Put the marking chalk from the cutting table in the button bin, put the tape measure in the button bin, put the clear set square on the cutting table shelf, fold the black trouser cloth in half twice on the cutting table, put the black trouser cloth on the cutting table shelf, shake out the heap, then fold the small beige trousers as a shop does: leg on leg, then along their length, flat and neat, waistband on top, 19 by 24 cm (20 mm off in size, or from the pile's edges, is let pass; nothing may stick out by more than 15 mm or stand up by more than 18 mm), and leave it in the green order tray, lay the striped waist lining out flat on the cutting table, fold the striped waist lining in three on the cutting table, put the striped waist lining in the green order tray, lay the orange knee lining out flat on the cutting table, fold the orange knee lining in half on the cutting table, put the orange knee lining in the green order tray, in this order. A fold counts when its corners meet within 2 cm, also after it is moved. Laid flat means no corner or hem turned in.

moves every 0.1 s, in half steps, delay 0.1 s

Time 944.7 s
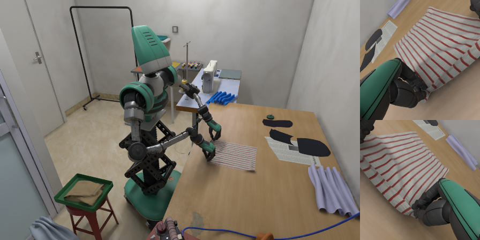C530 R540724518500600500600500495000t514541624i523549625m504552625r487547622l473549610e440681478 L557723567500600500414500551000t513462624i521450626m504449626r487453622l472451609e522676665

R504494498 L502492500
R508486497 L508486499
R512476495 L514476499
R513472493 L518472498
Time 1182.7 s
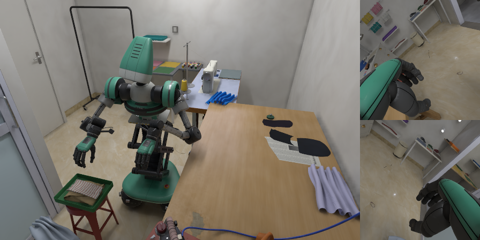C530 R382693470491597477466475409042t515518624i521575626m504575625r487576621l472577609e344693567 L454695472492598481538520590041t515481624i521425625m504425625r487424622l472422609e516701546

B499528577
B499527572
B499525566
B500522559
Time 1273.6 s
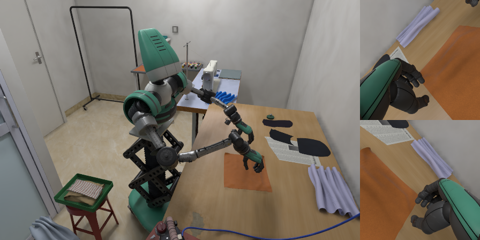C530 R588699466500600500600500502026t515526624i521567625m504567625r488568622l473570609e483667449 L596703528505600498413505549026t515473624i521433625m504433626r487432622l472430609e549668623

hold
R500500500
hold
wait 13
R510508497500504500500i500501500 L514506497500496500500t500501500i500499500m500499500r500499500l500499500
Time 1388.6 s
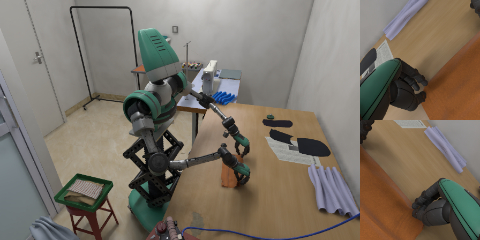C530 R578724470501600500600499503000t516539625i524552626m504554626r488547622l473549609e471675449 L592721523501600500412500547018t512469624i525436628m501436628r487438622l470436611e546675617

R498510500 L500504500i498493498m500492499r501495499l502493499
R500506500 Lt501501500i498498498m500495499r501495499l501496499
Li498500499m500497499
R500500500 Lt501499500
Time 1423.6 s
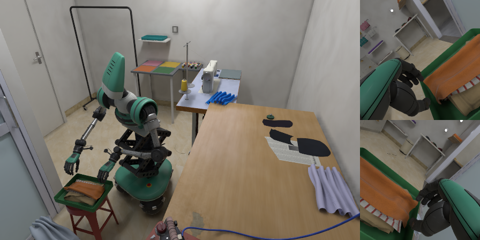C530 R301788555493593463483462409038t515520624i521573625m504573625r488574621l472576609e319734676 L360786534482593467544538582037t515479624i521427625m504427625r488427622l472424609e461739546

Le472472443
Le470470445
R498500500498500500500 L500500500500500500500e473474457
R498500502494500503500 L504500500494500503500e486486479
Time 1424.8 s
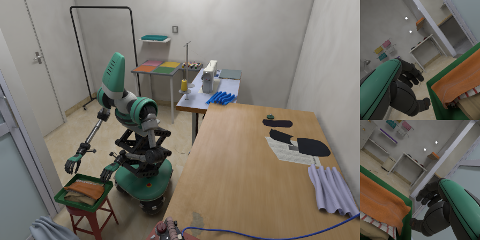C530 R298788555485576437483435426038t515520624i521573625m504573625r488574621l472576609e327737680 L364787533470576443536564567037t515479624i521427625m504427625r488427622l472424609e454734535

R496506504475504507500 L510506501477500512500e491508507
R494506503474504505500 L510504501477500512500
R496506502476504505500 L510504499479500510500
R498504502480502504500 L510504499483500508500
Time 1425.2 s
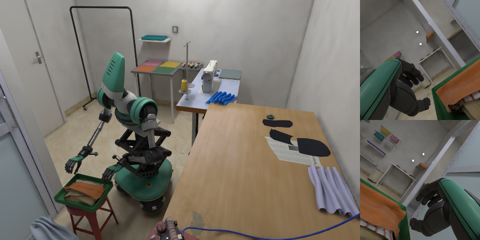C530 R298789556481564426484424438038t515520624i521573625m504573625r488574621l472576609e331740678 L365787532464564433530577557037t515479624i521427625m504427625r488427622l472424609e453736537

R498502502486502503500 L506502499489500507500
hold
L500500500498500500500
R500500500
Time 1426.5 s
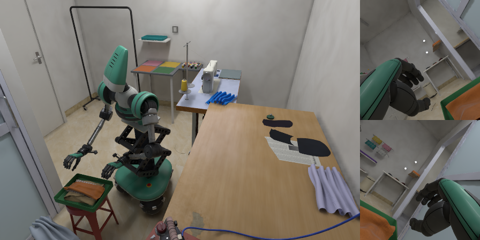C530 R297777555477555420486416447038t515520624i521573625m504573625r488574621l472576609e335732676 L366776532460555427526584549037t515479624i521427625m504427625r488427622l472424609e452726540

R502460500e506456495 L500460502e501452510
R500462500e505456493 L500462500e499454510
R500462500e506456495 L500462500e499454510
R500460500e506456495 L500460502e501454510
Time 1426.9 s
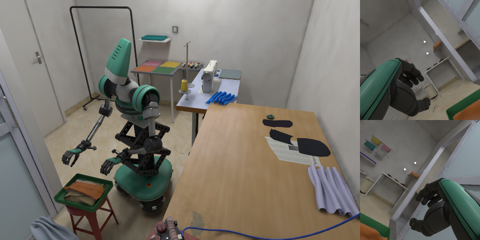C530 R297769555477555420486417447038t515520624i521573625m504573625r488574621l472576609e336722675 L366768532460555427526583549037t515479624i521427625m504427625r488427622l472424609e453715542

R500460502e506456495 L500462502e501454510
R500460502e506456497 L502460502e501452510
R502460502e506456495 L502460500e501452508
R502464500e505456493 L500462500e501454510
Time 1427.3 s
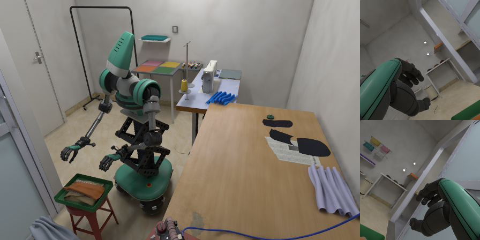C530 R297759555477555420486417447038t515520624i521573625m504573625r488574621l472576609e337712674 L366758532460555427526583549037t515479624i521427625m504427625r488427622l472424609e453705544

R502464500502500498500e506456495 L500462502e501454510
R500466502e505456493 L500464502502500498500e499456510
R500476502e505458489 L500474502e497458512
R502488502e505474489 L502488502e497474510
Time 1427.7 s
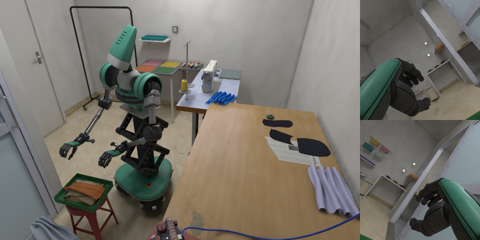C530 R297752555478556420485417446038t515520624i521573625m504573625r488574621l472576609e338703673 L366751532460555427526583549037t515479624i521427625m504427625r488427622l472424609e453695546

Re504492496
R500502500
hold
hold
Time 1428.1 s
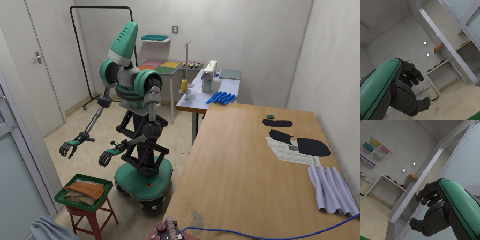C530 R297751556478556420485417446038t515520624i521573625m504573625r488574621l472576609e339700671 L367749532461556427527583549037t515479624i521427625m504427625r488427622l472424609e452692548

hold
R500494500502500500500t500495500i500505500m500505500r500505500l500505500 L500496498502500500500t500506500i500494500m500494500r500494500l500494500
R500492498504500500500t500489500i500511500m500511500r500511500l500511500 L498494498504500498500t500512500i500489500m500489500r500488500l500489500
R500490498506500497500t500484500i500516500m500516500r500515500l501512500 L498490496506500497500t500516500i500484500m500484500r500486500l501487500
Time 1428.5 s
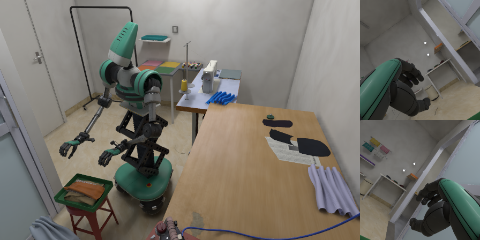C530 R297750556478556420485417445039t515520624i521574625m504574625r488575621l472577609e339700672 L367749532461556427527583550039t515480624i521426625m504426625r488426622l472423609e452692547

R502490498508500497500t500482500i500517500m500517500r500517500l501512498 L500488496506500497500t500518500i500483500m500483500r500484500l501487498
R502488498508502497500t500482500i500518500m500518500r500517500l501511496 L500488496506500497500t500518500i500482500m500482500r500482499l500488496
R502486498508502497500t500482499i500517499m500518500r500515500l500512495 L498488496508500495500t500517499i500486500m500483500r500482499l500489495
R500486496508500499500r500509500l499510496 L500488496508500495500l500492496
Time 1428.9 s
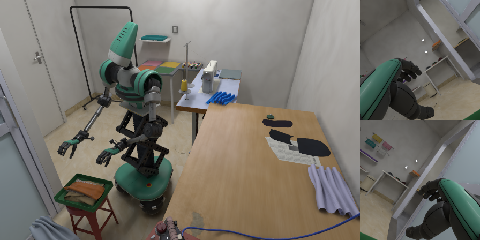C530 R297749555479561424483421442080t515499625i522595626m504594626r488595622l473592608e339699674 L366747531462560430528580553081t515501624i521405626m504405626r488406622l473406607e454691545

R500488496508500499500r500507500 L500488496508500497500i500495499r500494500l499493497
R502490496508500497500l499504498 L498490496508500497500l499494497
R502488498508502497500 L498490496508500495500t500501500
R502488498508502497500l500502499 L500490496508500495500l500498499
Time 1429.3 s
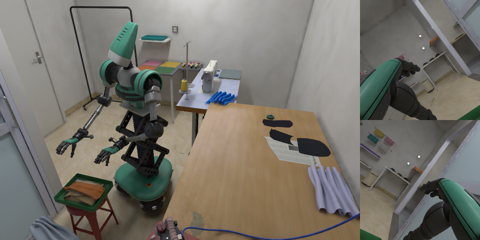C530 R297746555479566427482425437096t515488623i522606624m504607626r487606622l472603603e338698676 L366745531464566434531576558096t515511623i521395625m504394626r488393622l472398603e456689543

R502488498508500497500 L500488496508500497500
R500488496508500499500 L497488494506500497500
R500488496508502499500 L497488494506500495500
R502488498508502497500 L500488496508500495500
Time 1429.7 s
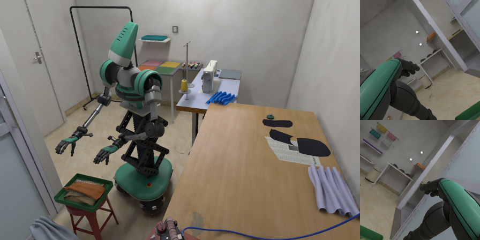C530 R298744554480570432480429433096t515488623i522606624m504607626r487607622l472604602e337698677 L366743530466570437533571562096t515512623i521394624m504394626r488393622l472396602e457687542

R502488498508500497500 L500490496508500497500
R502488496508500497500 L498490496508500497500
R500488496508500497500 L498490496508500495500
R500488496508502499500 L500488496508500495500
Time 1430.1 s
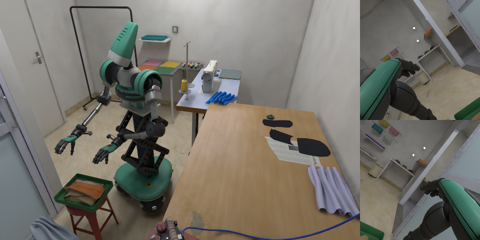C530 R298743554481574436479433429096t515488623i522606624m504607626r487607622l472604602e336697678 L366741529468574441535568565096t515512623i521394624m504394626r488393622l472396602e459686540

R502490498508502499500 L500488496508500497500
R504490498506500497500 L500490496506500497500
R500492498504500498500 L500494496504500498500
hold
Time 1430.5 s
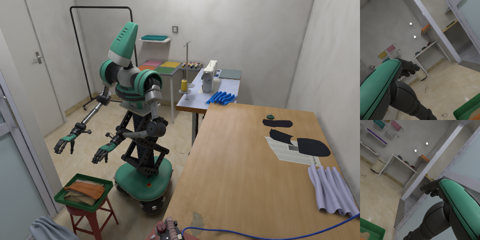C530 R298741553481578440477437426096t515488623i522606624m504607626r487607622l472604602e335697678 L365739529470578445537563569096t515512623i521394624m504394626r488393622l472396602e460684538

hold
hold
hold
hold
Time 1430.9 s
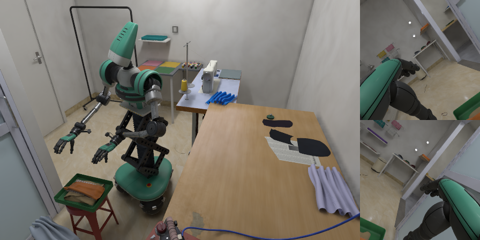C530 R298740553482579441476438425096t515488623i522606624m504607626r487607622l472604602e335697678 L365739528471579446537562570096t515512623i521394624m504394626r488393622l472396602e460684538

hold
hold
hold
hold
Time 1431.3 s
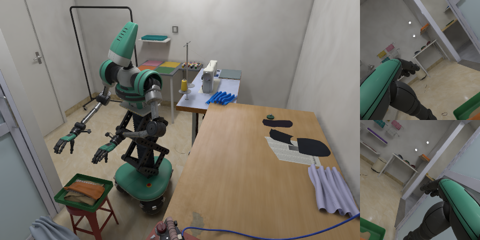C530 R298740553482579441476438425096t515488623i522606624m504607626r487607622l472604602e335697678 L365739528471579446537562570096t515512623i521394624m504394626r488393622l472396602e460684538

hold
hold
hold
hold
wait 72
done
